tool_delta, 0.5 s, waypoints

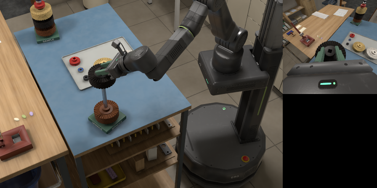R -178 1105 1137, -76 56 34, 41 0 91, 35. Base. Camera 1428, -1 74 67, 100 2 0

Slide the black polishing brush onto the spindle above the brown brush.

R495498501500500500465 B500501500
